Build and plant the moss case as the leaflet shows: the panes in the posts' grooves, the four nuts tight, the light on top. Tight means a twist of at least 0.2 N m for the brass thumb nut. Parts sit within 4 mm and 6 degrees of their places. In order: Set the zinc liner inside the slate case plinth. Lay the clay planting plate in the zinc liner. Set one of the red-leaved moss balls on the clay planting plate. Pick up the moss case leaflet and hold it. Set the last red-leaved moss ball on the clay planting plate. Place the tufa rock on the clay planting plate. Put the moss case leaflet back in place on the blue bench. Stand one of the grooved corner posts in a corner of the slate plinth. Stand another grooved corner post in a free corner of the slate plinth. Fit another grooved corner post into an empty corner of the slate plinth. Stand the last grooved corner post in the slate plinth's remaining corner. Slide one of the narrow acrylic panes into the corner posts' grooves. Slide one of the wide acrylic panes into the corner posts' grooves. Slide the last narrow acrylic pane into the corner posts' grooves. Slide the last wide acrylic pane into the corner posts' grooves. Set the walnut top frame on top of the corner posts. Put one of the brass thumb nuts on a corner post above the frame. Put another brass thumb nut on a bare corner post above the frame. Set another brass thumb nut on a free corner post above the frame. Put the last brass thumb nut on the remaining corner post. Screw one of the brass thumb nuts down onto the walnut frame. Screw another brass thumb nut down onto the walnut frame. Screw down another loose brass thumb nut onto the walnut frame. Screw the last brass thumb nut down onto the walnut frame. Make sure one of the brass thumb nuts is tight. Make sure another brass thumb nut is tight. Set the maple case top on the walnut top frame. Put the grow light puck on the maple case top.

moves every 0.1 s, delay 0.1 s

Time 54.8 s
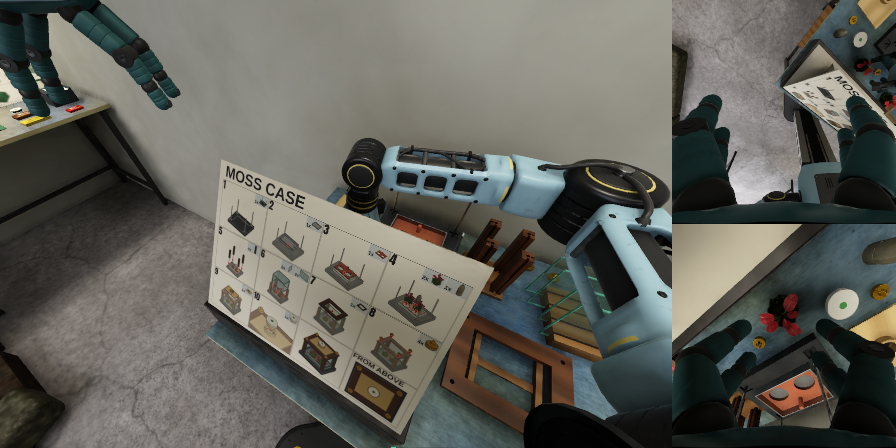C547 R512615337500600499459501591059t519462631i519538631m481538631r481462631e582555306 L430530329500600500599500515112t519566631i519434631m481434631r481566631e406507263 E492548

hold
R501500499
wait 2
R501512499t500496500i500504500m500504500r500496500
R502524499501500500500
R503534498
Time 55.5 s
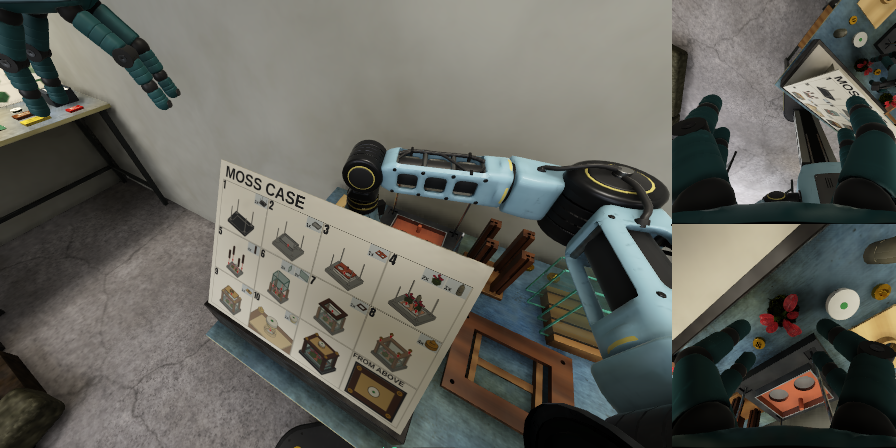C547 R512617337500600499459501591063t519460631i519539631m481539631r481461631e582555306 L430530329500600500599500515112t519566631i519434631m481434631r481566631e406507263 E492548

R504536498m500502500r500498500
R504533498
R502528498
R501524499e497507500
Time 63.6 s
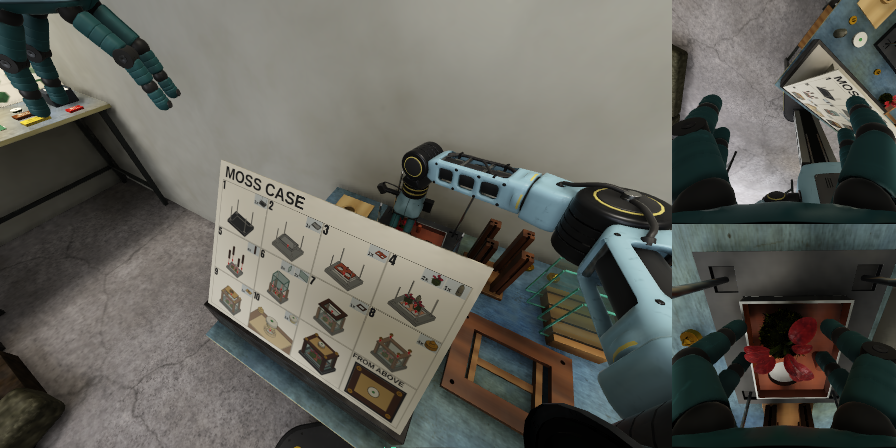C548 R546632365500600500551500586068t519458631i519542631m481541631r481458631e589562302 L430530329500600500599500515112t519566631i519434631m481434631r481566631e406507263 E492548

R500487499e499491502
R500482499e500491501
R500479499e501491500
R500477499e500492501
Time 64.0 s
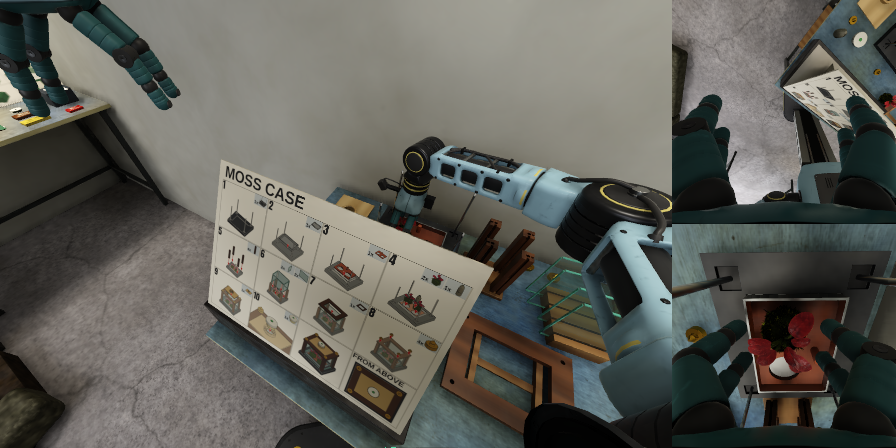C548 R546628365500600500551500586068t519458631i519542631m481542631r481458631e589560302 L430530329500600500599500515112t519566631i519434631m481434631r481566631e406507263 E492548

R500478499
R500484499
hold
hold
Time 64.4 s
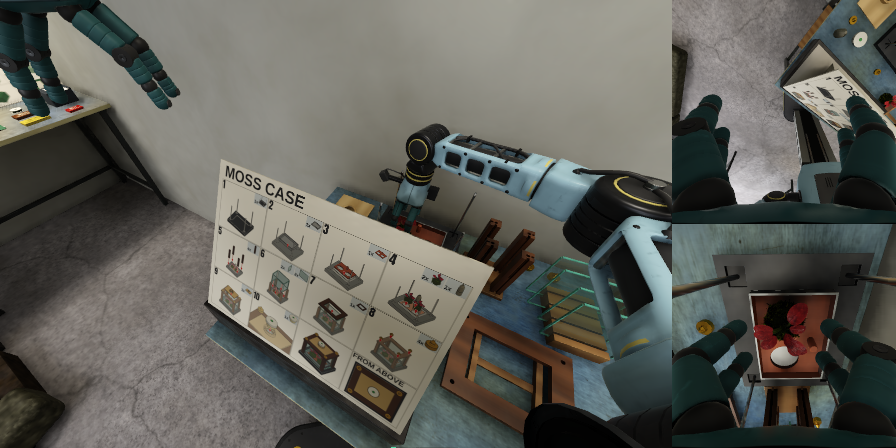C547 R546622365500600500551500586068t519458631i519542631m481542631r481458631e590557302 L430530329500600500599500515112t519566631i519434631m481434631r481566631e406507263 E492548

hold
hold
R503489489
R507479479
R514473461
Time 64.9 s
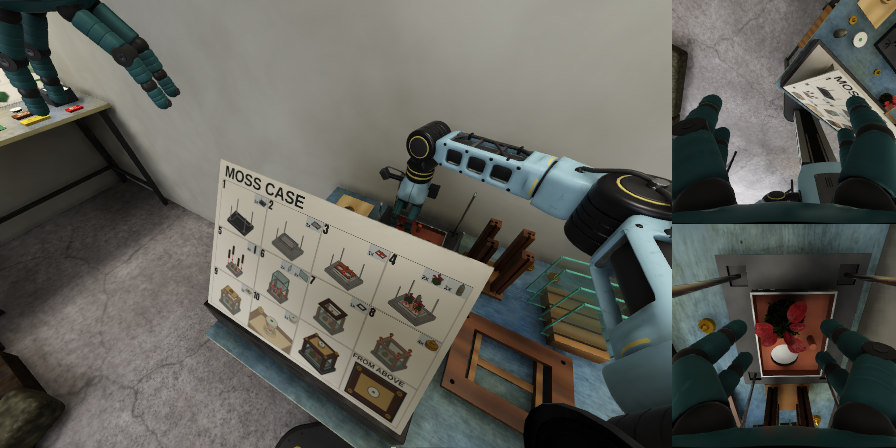C548 R547620365500600500551500586068t519458631i519542631m481542631r481458631e590556302 L430530329500600500599500515112t519566631i519434631m481434631r481566631e406507263 E492548

R519475449
R519483446
R517491453
R510497469
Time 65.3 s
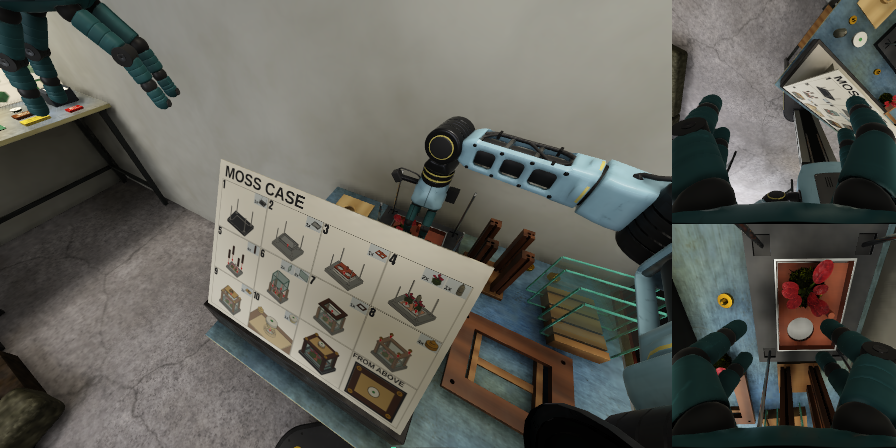C547 R551613351500600501551499586068t519458631i519542631m481542631r481458631e603554293 L430530329500600500599500515112t519566631i519434631m481434631r481566631e406507263 E492548

R505499484
hold
hold
hold
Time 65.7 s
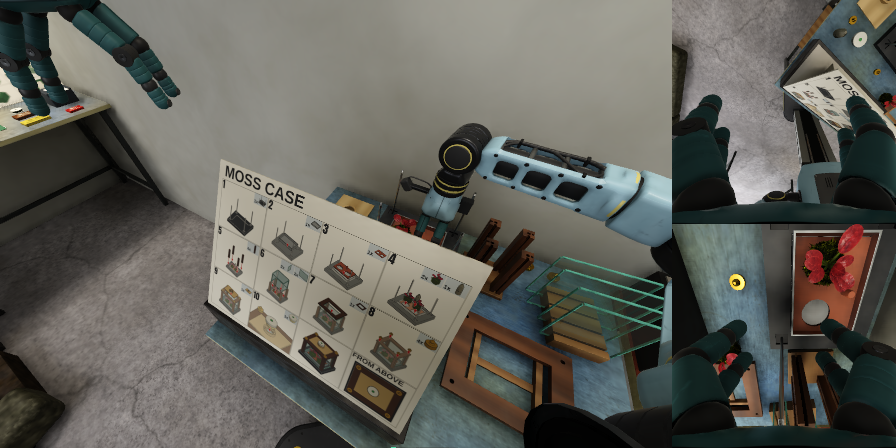C547 R554612344500600501550499586068t519458631i519542631m481542631r481458631e607554289 L430530329500600500599500515112t519566631i519434631m481434631r481566631e406507264 E492548

hold
B497497500
B490488500
B481478500
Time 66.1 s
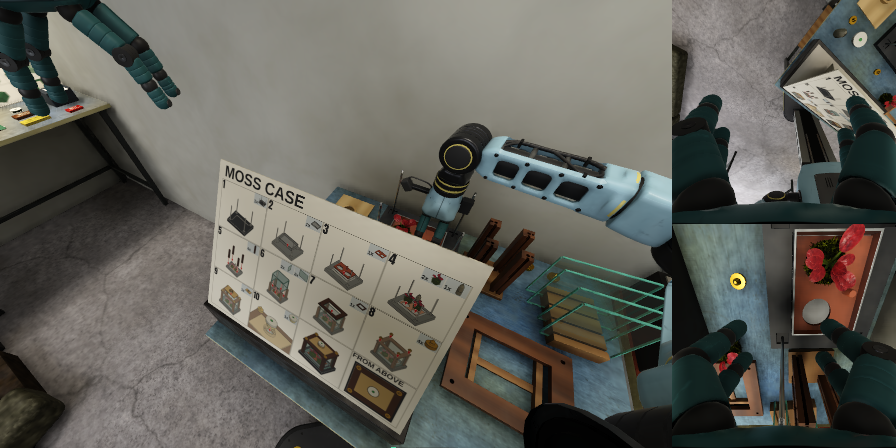C548 R554612344500600500551500586068t519458631i519542631m481542631r481458631e608554288 L430530329500600500599500515112t519566631i519434631m481434631r481566631e407507263 E492548

B478473500
R506499496 B481477499
hold
hold
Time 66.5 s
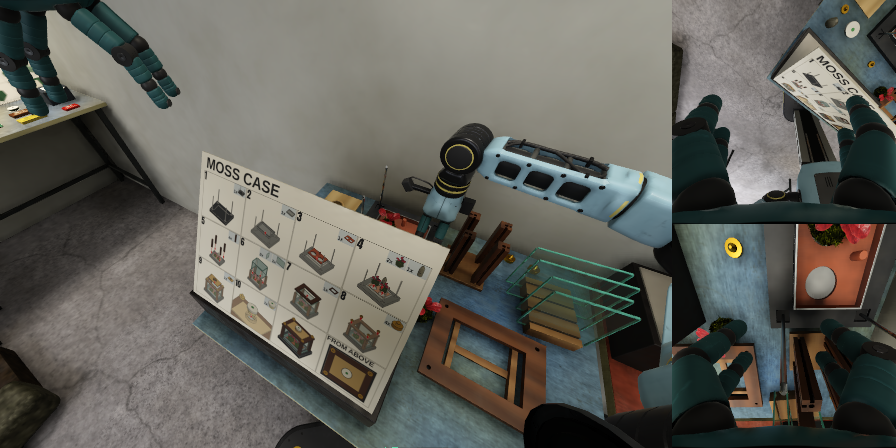C547 R554612344500600501551500586068t519458631i519542631m481542631r481458631e606554289 L430529328500600500599500514112t519566631i519434631m481434631r481566631e405507264 E492548

hold
hold
hold
hold
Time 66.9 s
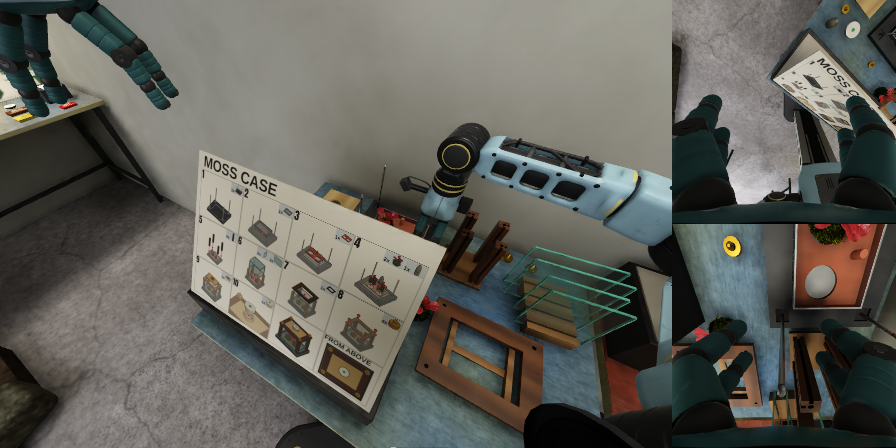C548 R554612344501600500551500586068t519458631i519542631m481542631r481458631e609554288 L430531329501600499599500515112t519566631i519434631m481434631r481566631e408507263 E492548

hold
hold
hold
hold
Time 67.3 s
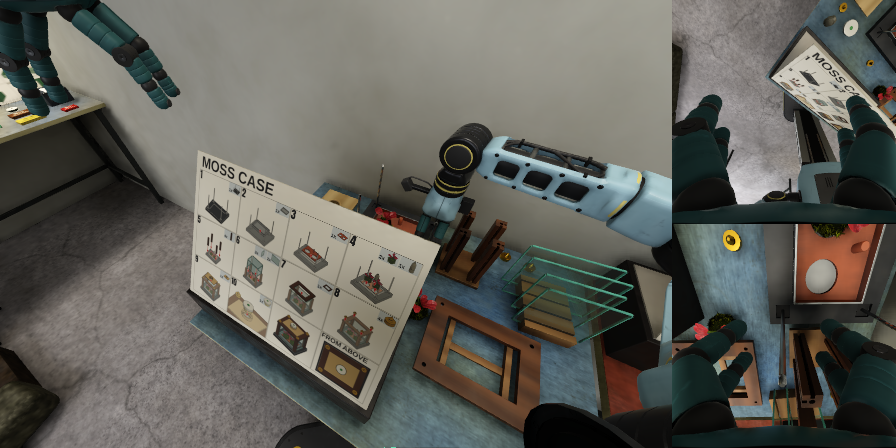C547 R554612344500600500551500586068t519458631i519542631m481542631r481458631e607554289 L430529329500600500599500515112t519566631i519434631m481434631r481566631e405507264 E492548

hold
hold
hold
R499489494
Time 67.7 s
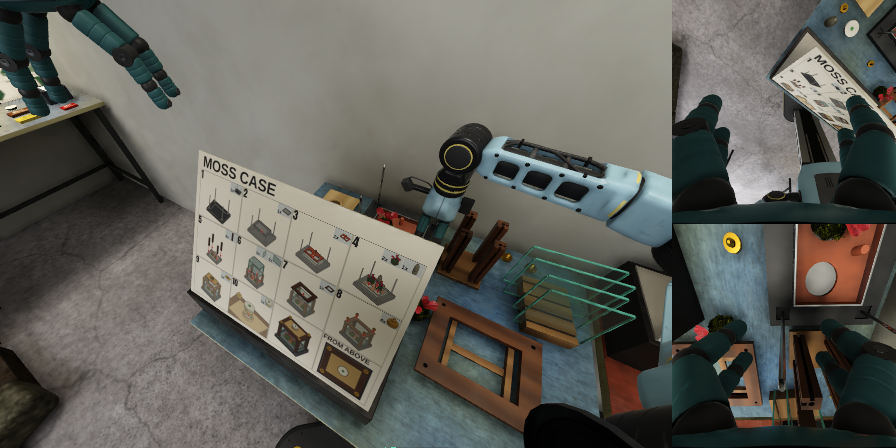C547 R554612344500600500551500586068t519458631i519542631m481542631r481458631e607554288 L430530329500600500599500515112t519566631i519434631m481434631r481566631e406507263 E492548

R497477489
R495459481
R493449472500497500500
R490451459500483500500
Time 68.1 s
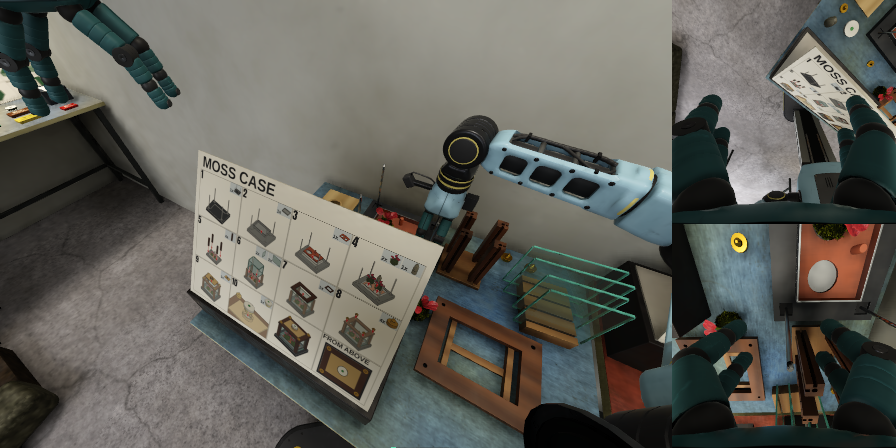C548 R554606341500600500551500586068t519458631i519542631m481542631r481458631e609552287 L430530329500600500599500515112t519566631i519434631m481434631r481566631e406507263 E492548

R488464447499469500500
R487492440499464499500
R487519440499469499500
R489541451499480500500
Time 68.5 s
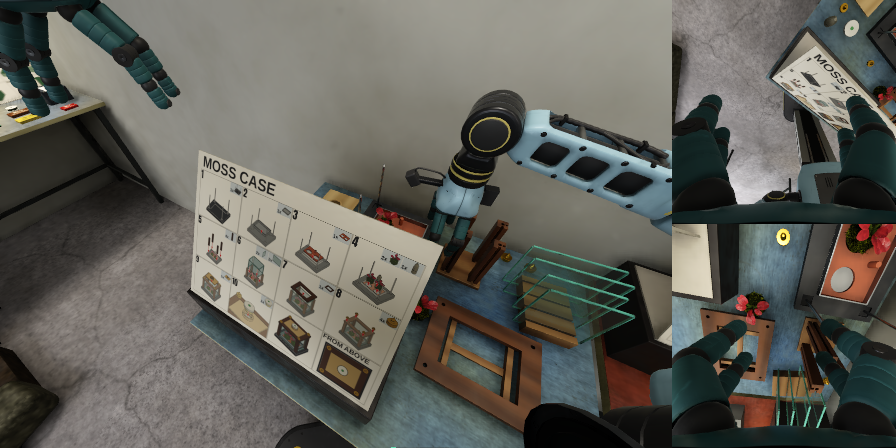C547 R550594327500600501528499596068t519458631i519542631m481542631r481458631e612550283 L430530329500600500599500515112t519566631i519434631m481434631r481566631e406507264 E492548

R492552464
R495550478e505510494
R497541488
R499526495
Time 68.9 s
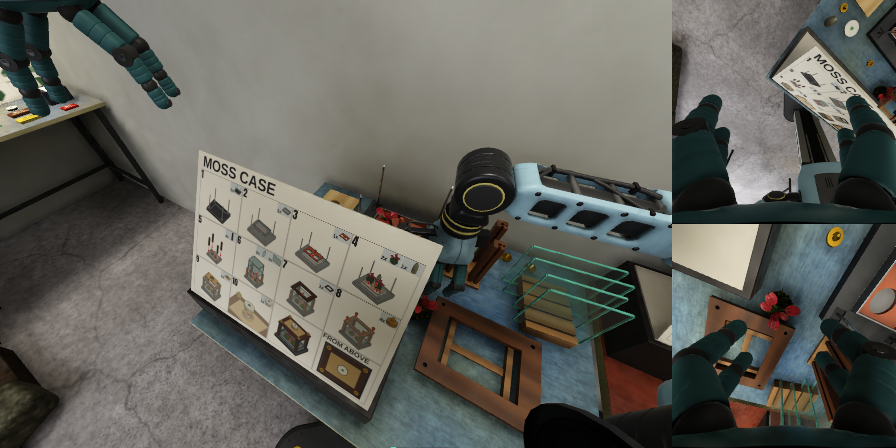C547 R547608314500600501511499599068t519458631i519542631m481542631r481458631e615554279 L430530329500600500599500515112t519566631i519434631m481434631r481566631e406507264 E492548

hold
R500504498
hold
hold
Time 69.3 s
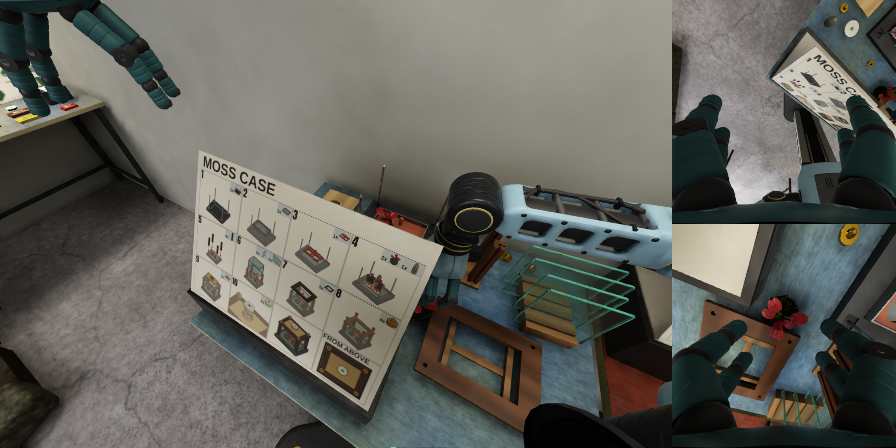C547 R547615313500600500511500599068t519458631i519542631m481542631r481458631e615555278 L430530329500600500599500515112t519566631i519434631m481434631r481566631e406507264 E492548

hold
L505500498500498500500t500488500i500512500m500512500r500488500
L510500497500495500500
L517500495500492500500t500489500i500511500m500511500r500489500
L522499494500490500500t500489499i500510499m500510499r500489499
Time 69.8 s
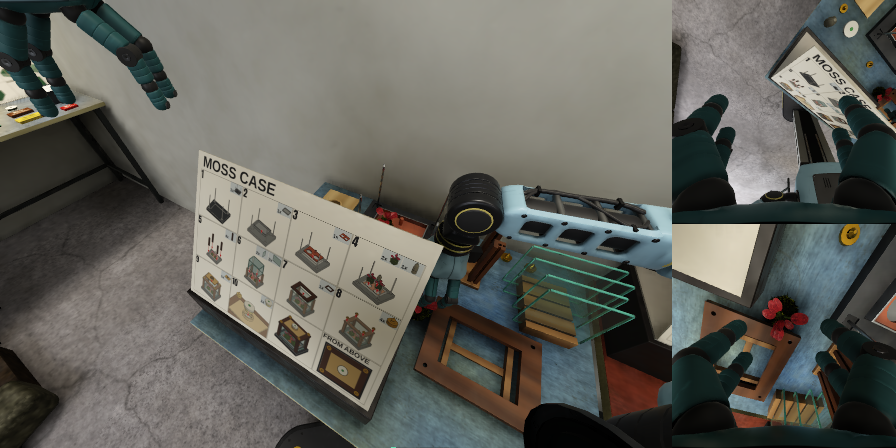C547 R547615313500600500511500599068t519458631i519542631m481542631r481458631e615555278 L431530329500600500599500516098t519557632i519442632m481442632r481558632e407507264 E492548

L527499493500488500500t500489500i500511500m500511500r500489500
L532499493500485500500t500489500i500511500m500511500r500489500
L536500492500483500500t500488500i500512500m500512500r500488500
L539500492500482499500t500488500i500511500m500511500r500489500
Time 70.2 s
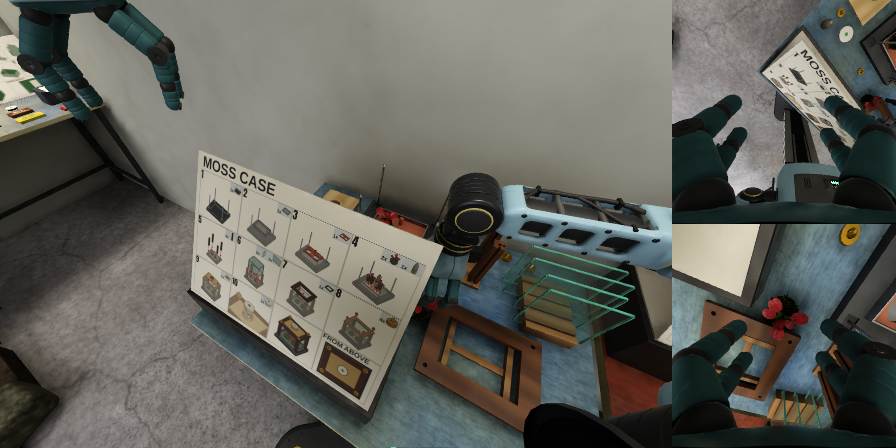C547 R547615313500600500511500599068t519458631i519542631m481542631r481458631e615555278 L439530327500600500596501529073t519544631i519454631m481454631r481546631e409505264 E492548

L540500491500481499500t500488500i500511500m500511500r500489500
L541500491500481499500t500489500i500512500m500512500r500488500e520490501
L541500491500481500500t500495500i500511500m500511500r500489500
L541500491501481500500t500496500i500505500m500505500r500495500
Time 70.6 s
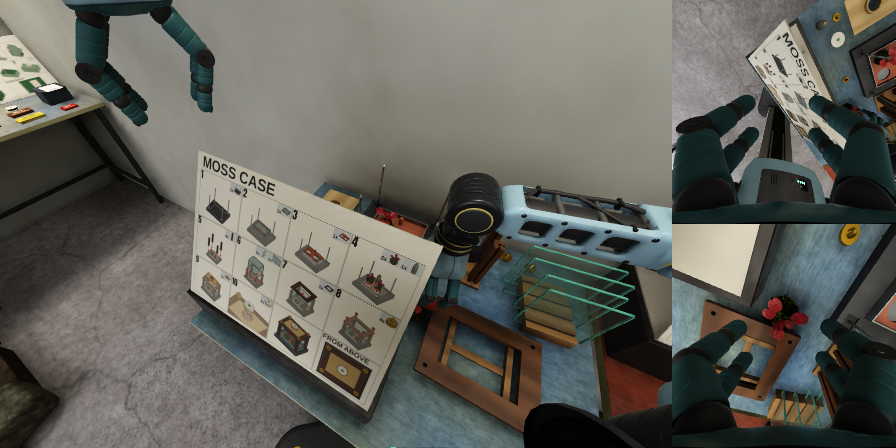C547 R547615313500600500511500599068t519458631i519542631m481542631r481458631e615555278 L452530325500600499587500548045t519529631i519467631m481467631r481533631e414503265 E492548

L540502491501481500500i500502499m500502499
L540503491500481499500t500493499i500508498m500508498r500492498
L540506492500481499500t500499500i500502500m500502500r500498500
L539509492500482499500t500501500r500499500
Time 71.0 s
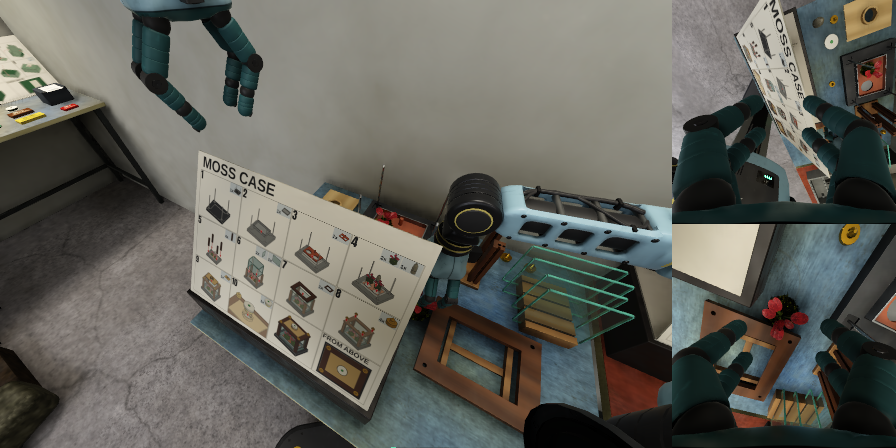C547 R547615313500600500511500599068t519458631i519542631m481542631r481458631e615555278 L466530322499600500575500566034t519524631i519474631m481474631r481526631e421500265 E492548

L538513492500482500500
L535516492500483500500
L529521493500486499500e515498501
L521524494500490499500
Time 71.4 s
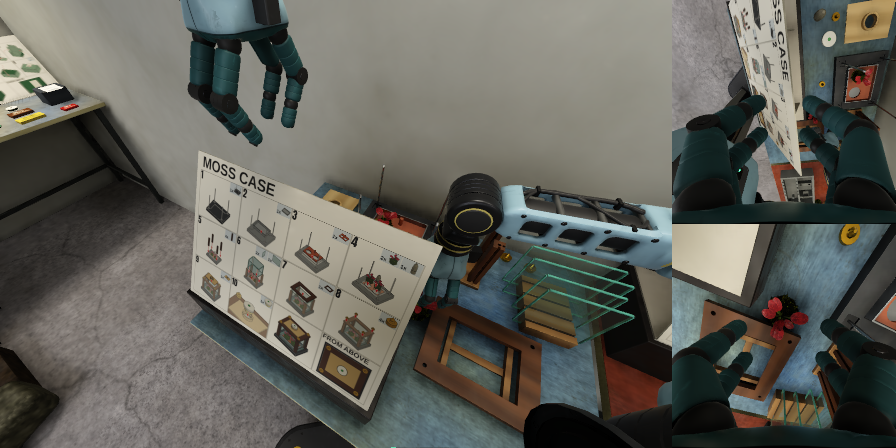C547 R547615313500600500511500599068t519458631i519542631m481542631r481458631e615555278 L479534320499600500560501580033t519525631i519475631m481475631r481525631e429499266 E492548

L513525496500494499500
L506524497
L502520498501498499500
L500516498
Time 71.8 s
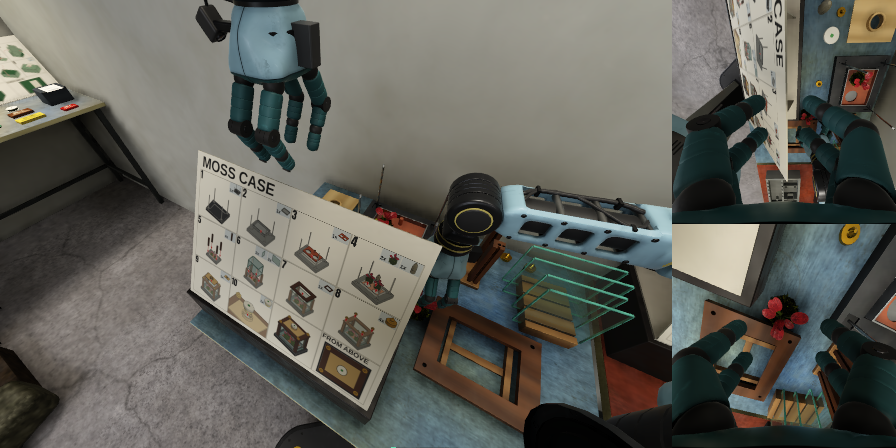C547 R547615313500600500511500599068t519458631i519542631m481542631r481458631e615555278 L485542319500600500552501585034t519525631i519475631m481475631r481525631e430498266 E492548

hold
L499504498500500500500
hold
L499500499
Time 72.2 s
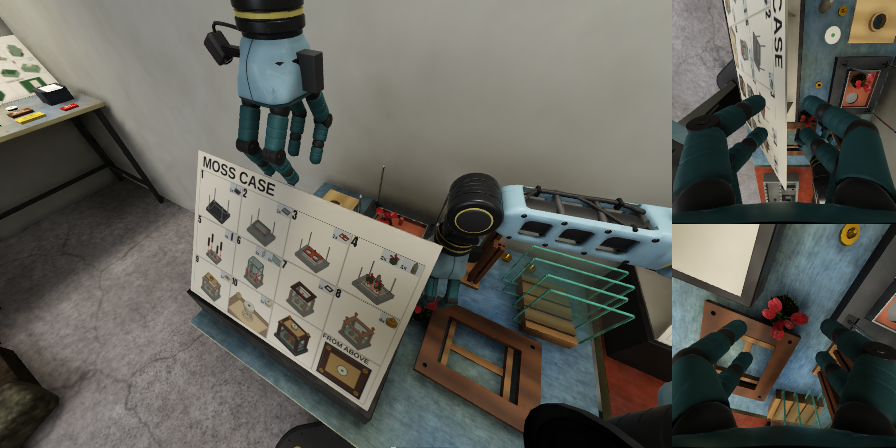C547 R547615313500600500511500599068t519458631i519542631m481542631r481458631e615555278 L485546319500600500552500586034t519525631i519475631m481475631r481525631e429499266 E492548

hold
hold
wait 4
L498511499
L497523499
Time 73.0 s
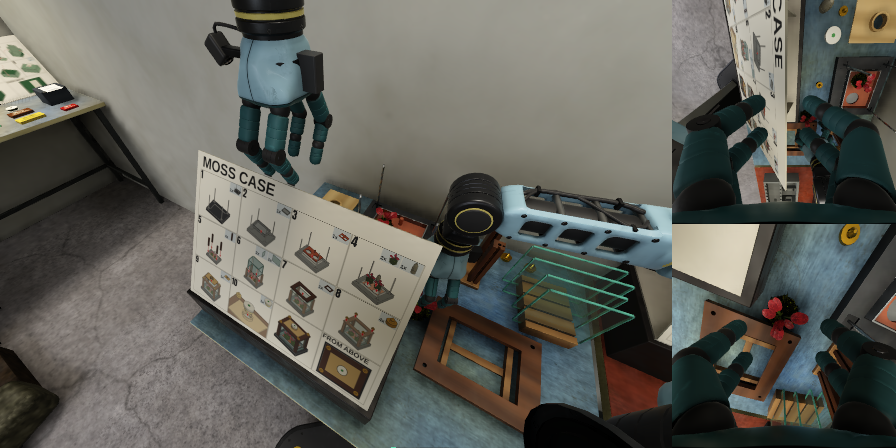C547 R547615313500600500511500599068t519458631i519542631m481542631r481458631e615555278 L485546319500600500552500586034t519525631i519475631m481475631r481525631e429499266 E492548

L497532499
L498533499
L498530499
L499526498
